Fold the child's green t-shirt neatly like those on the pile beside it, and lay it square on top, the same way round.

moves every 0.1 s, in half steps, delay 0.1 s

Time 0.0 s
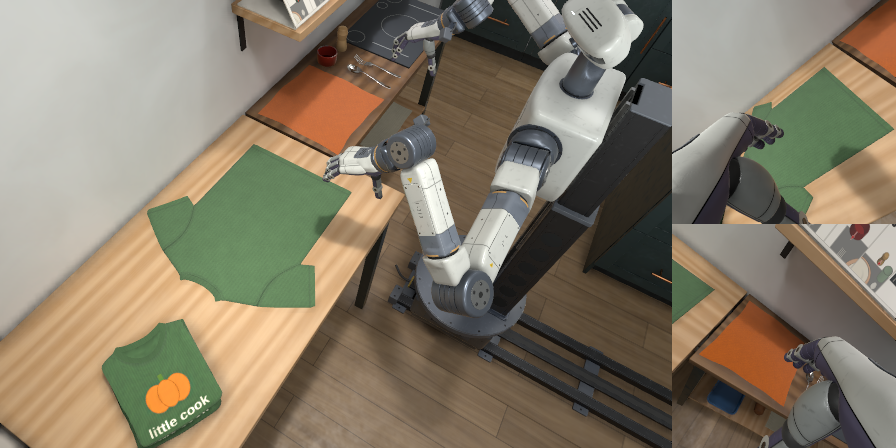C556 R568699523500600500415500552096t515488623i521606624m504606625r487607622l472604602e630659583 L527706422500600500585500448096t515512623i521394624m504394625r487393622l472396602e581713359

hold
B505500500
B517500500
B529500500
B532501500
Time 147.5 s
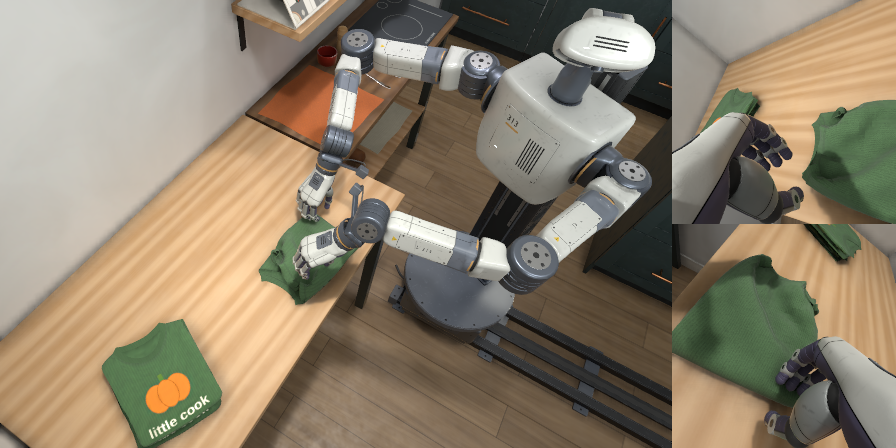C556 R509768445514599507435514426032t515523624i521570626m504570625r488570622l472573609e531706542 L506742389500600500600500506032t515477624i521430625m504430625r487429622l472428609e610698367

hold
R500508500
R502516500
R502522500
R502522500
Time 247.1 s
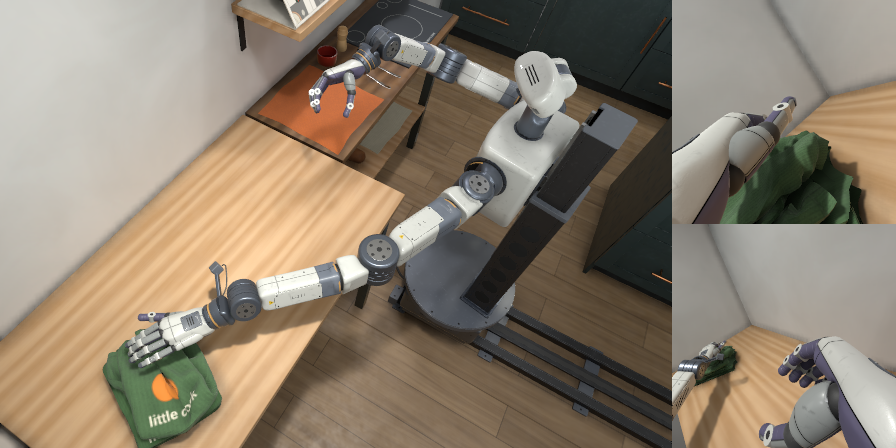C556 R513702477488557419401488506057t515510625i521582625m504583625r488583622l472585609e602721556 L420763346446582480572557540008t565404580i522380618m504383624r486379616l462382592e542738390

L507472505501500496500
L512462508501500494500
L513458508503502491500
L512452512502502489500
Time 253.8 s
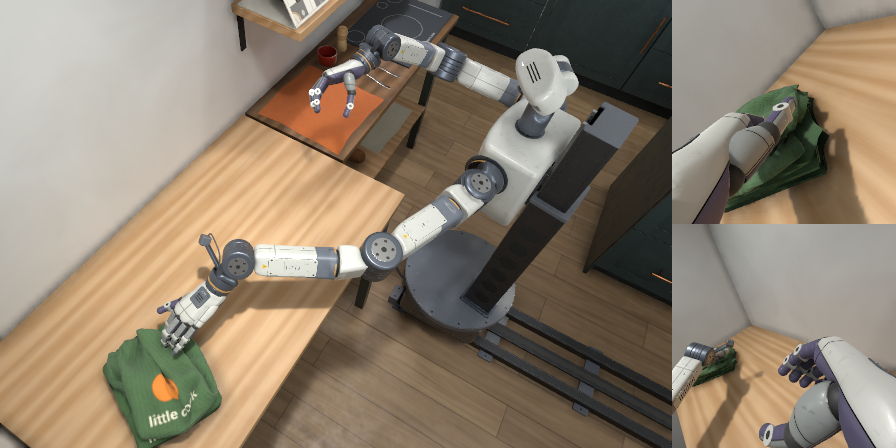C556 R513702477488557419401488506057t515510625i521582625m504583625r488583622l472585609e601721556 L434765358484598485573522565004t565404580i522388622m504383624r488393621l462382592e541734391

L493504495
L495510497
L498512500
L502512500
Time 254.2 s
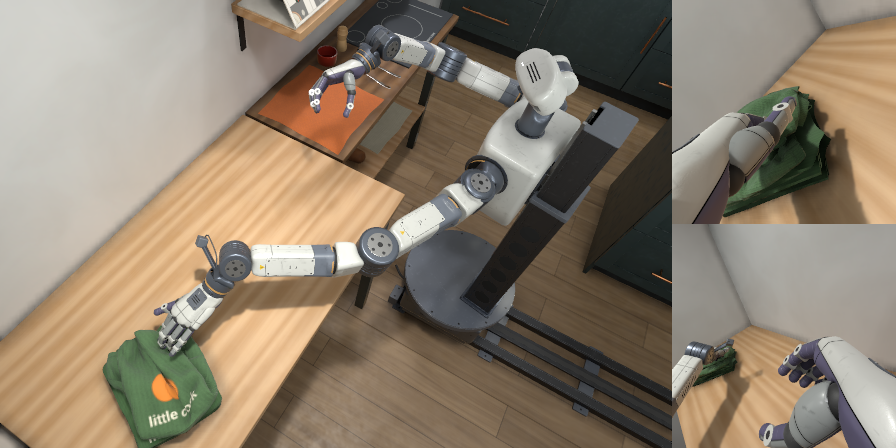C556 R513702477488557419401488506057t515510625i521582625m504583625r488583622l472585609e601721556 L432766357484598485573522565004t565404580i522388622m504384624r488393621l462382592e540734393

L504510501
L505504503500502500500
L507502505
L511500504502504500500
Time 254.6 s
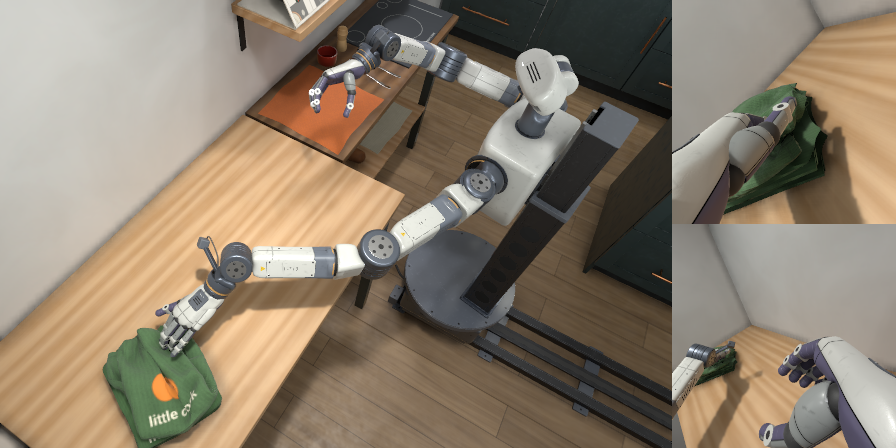C556 R513702477488557419401488506057t515510625i521582625m504583625r488583622l472585609e601721556 L433767357484597485573522564004t565404580i521388622m504383624r488393621l462382592e542735391

L511502504502504500500
L511500504500504500500
L511502504500504500500
L511502504500506500500
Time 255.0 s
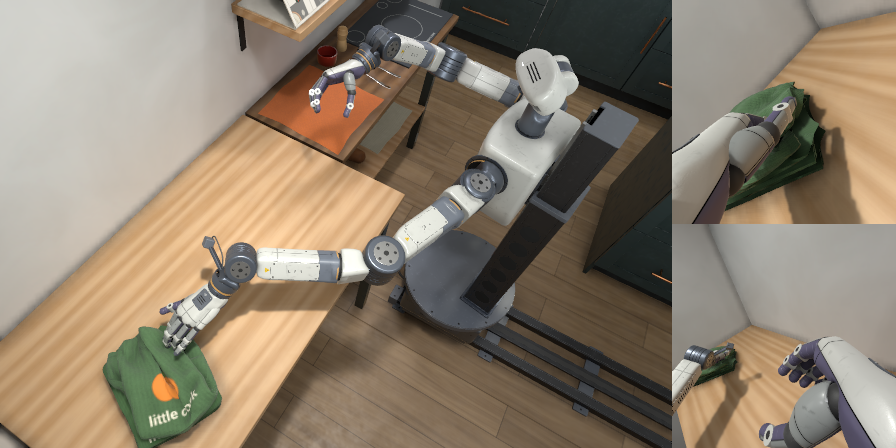C556 R513702477488557419401488506057t515510625i521582625m504583625r488583622l472585609e601721556 L435768358483597485575522563004t565404580i521388622m504383624r488393621l462382592e544736388

L511502504
L509500505500504500500
L511500504502504500500
L511500504502506500500
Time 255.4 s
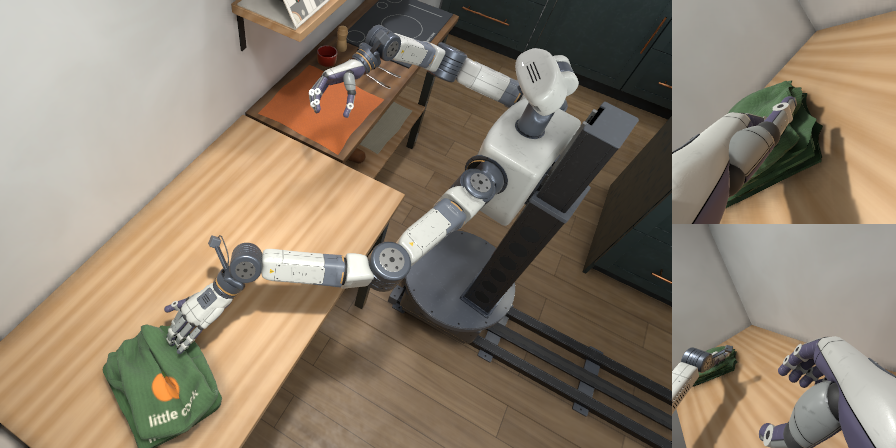C556 R513702477488557419401488506057t515510625i521582625m504583625r488583622l472585609e601721556 L437768359483597486577522560004t565404580i521388622m504383624r488393621l462382592e548737384

L511502504
L511502504500504500500
L509500505500504500500
L506500501
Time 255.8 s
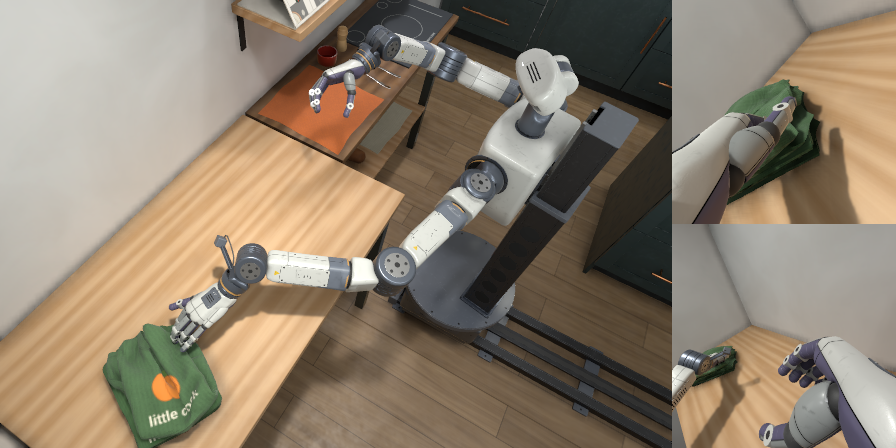C556 R513702477488557419401488506057t515510625i521582625m504583625r488583622l472585609e601721556 L439768360482598487579522558004t565404580i521388622m504383624r488393621l462382592e550738382

hold
hold
hold
L500490502498502500500
L500480500498504502500
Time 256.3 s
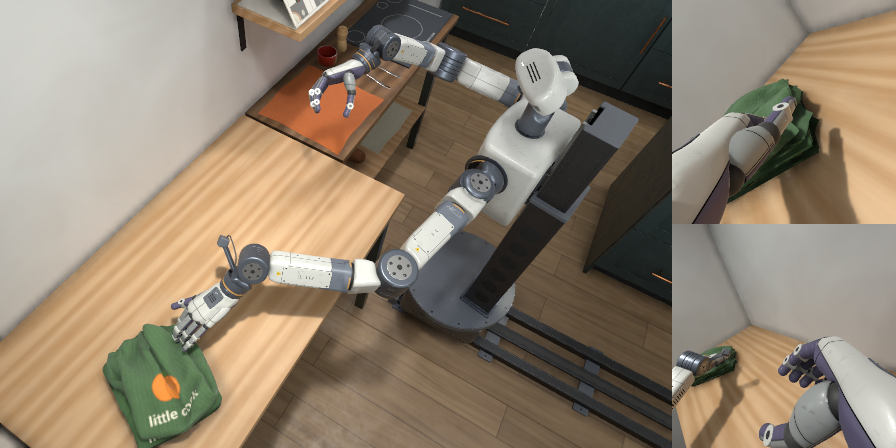C556 R513702477488557419401488506057t515510625i521582625m504583625r488583622l472585609e601721556 L440768360482598487579522557004t565404580i521388622m504383624r488393621l462382592e551738381

L500472500499504504500
L500468500497504505500
L500462500497506505500
L502466500497506505500
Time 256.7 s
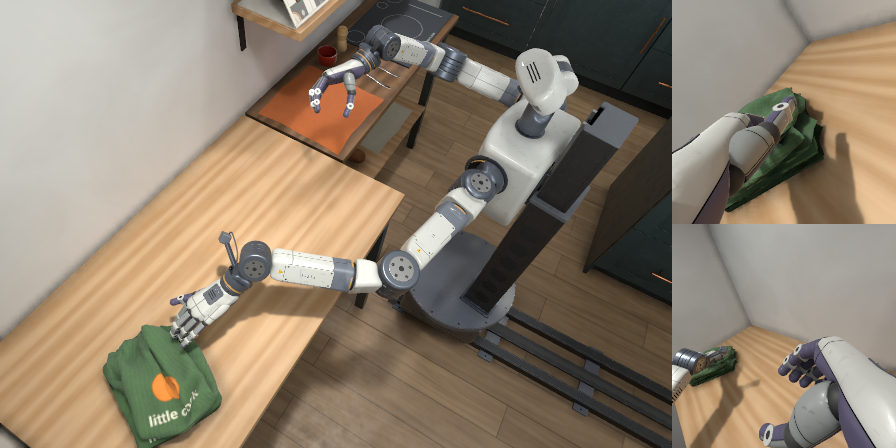C556 R513702477488557419401488506057t515510625i521582625m504583625r488583622l472585609e601721556 L440763360480597486580525554004t565404580i521388622m504384624r488393621l462382592e552738380

hold
L500496500
hold
L500500500i500503502m500503501r500503501
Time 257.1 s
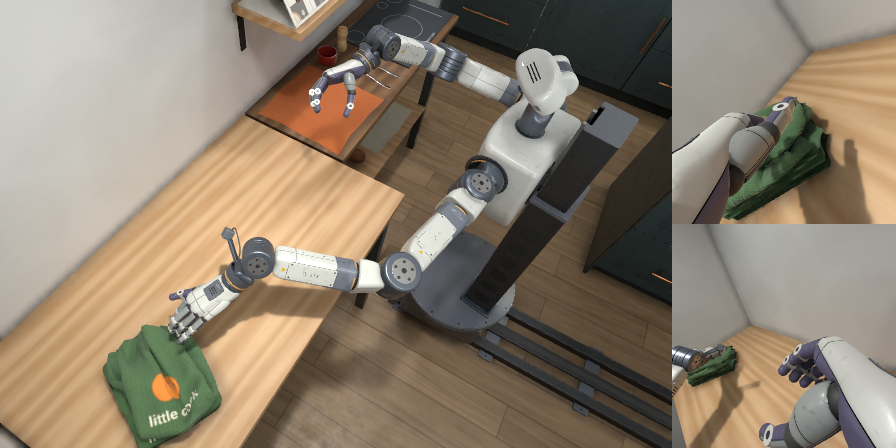C556 R513702477488557419401488506057t515510625i521582625m504583625r488583622l472585609e601721556 L440758360477596485581527552004t565404580i521388622m504384624r488393621l462382592e552738380

Li500508503m500513503r500508501l503507506
Li500506502m500513503l504506505
Li500499500m500510502r500506500l504506505
Lm500506500r500505500l502508505
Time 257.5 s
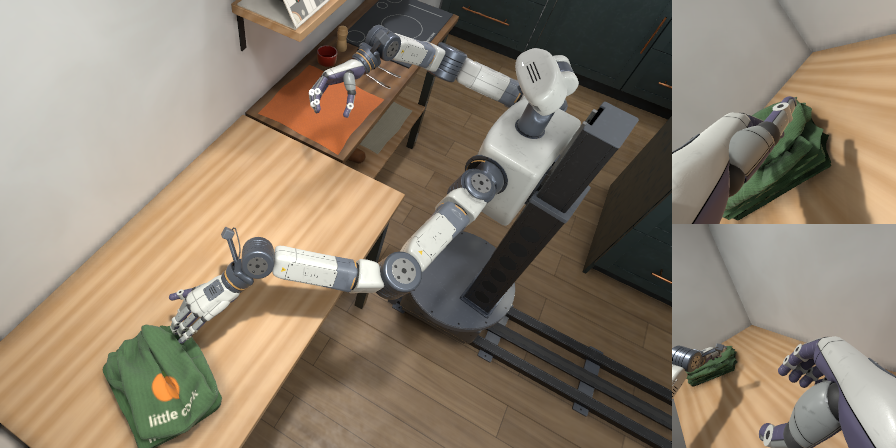C556 R513702477488557419401488506057t515510625i521582625m504583625r488583622l472585609e601721556 L440758360477596485581527552000t565404580i521398625m504396627r488401622l466390598e552738380

Lm500504499r500505500l501506504
Li500497499m500504499
Lm500503499
Li500499500
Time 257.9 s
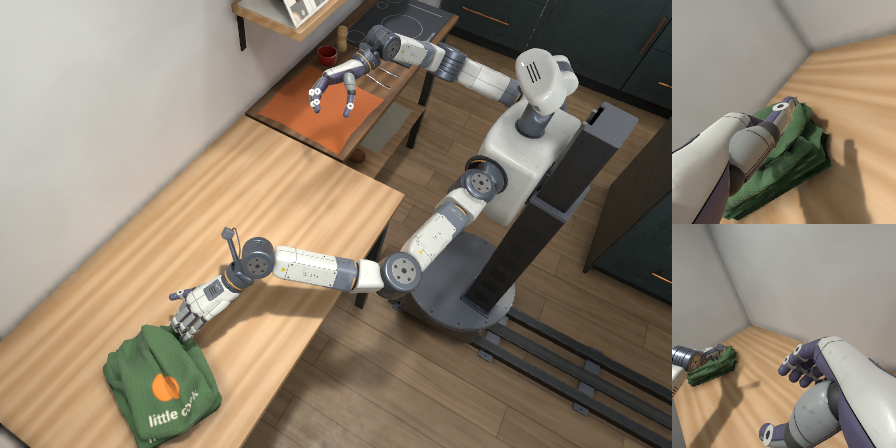C556 R513702477488557419401488506057t515510625i521582625m504583625r488583622l472585609e601721556 L440758360477596485581527552000t565404580i521392623m504403625r488406622l468397603e552738380

hold
Li500501500
Li500503501
Li500504501
Li500505501
L498498500
L496492499498500502500i500504501
L494486499499502504500i500504501
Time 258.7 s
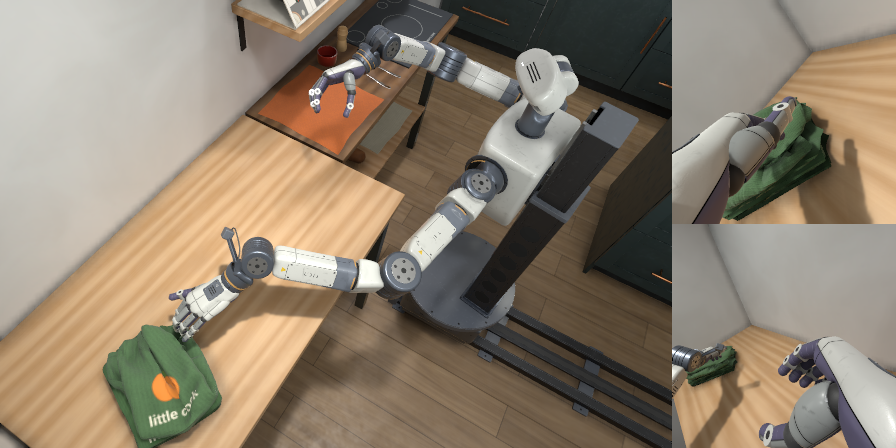C556 R513702477488557419401488506057t515510625i521582625m504583625r488583622l472585609e601721556 L440758360477596485581528552000t565404580i521399625m504403625r488406622l468397603e552738380

L491482497497502505500
L489478498497502505500i500502500
L489476498495502507500
L487474496495502509500
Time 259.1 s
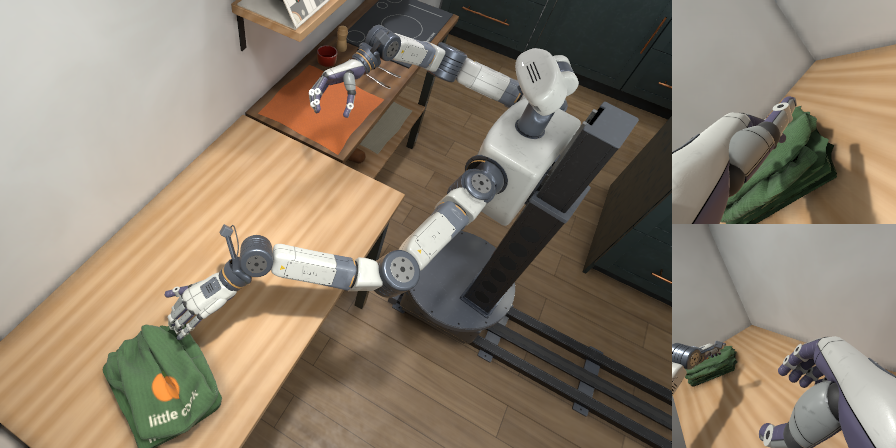C556 R513702477488557419401488506057t515510625i521582625m504583625r488583622l472585609e601721556 L438754360474595483581531550000t565404580i521403626m504403625r488406622l468397603e551737381

L487470496495504509500
L485470496495504507500
L487470496495504507500
L487470496495502509500
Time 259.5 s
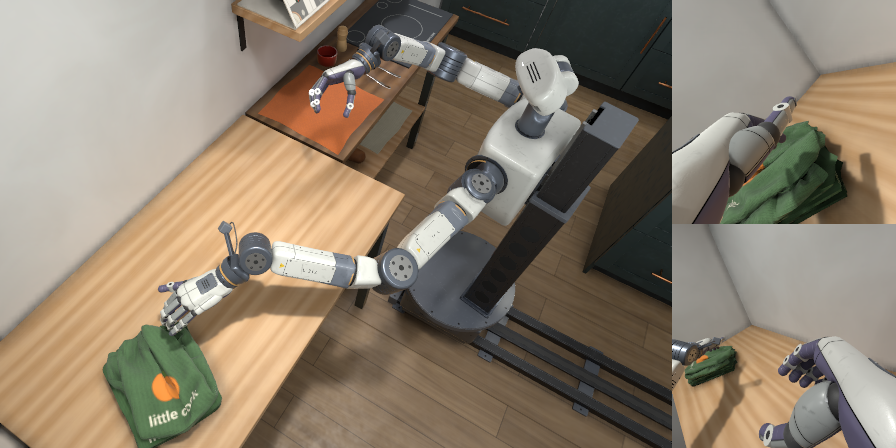C556 R513702477488557419401488506057t515510625i521582625m504583625r488583622l472585609e601721556 L435747359467593481580538547000t565404580i521403625m504403625r488406622l468398603e550737382

L487470496495502509500
L487472496495502507500
L487476496495502507500
L489480498497502507500
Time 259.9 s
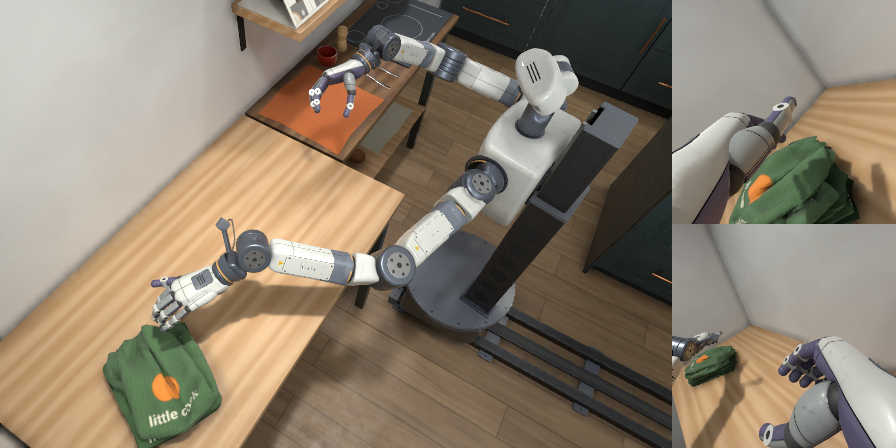C556 R513702477488557419401488506057t515510625i521582625m504583625r488583622l472585609e601721556 L432741358462590478578544544000t565404580i521403625m504403625r488406622l468398603e548736384

L491482497497502507500
L493484497
L496490499498502502500
hold
